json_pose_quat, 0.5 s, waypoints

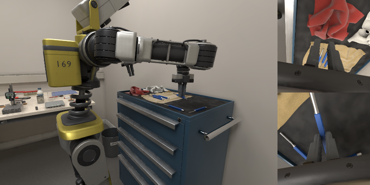R 504 -150 450, 0 0 -100, 93 -37 0, 10. L 409 248 547, 19 -16 -97, 98 8 18, 16. Base. Camera -117 -626 614, 55 81 -20, 83 -56 0
{"right": {"position": [0.504, -0.150, 0.450], "rotation": [0.000, -0.829, -0.559, 0.001], "gripper": 0.010}, "left": {"position": [0.409, 0.248, 0.547], "rotation": [0.125, 0.677, 0.725, 0.005], "gripper": 0.016}, "base": [0.000, 0.000, 0.000]}

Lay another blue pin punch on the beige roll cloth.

{"right": {"position": [0.483, -0.034, 0.449], "rotation": [0.000, -0.743, -0.669, -0.002], "gripper": 0.000}, "left": {"position": [0.410, 0.248, 0.547]}}
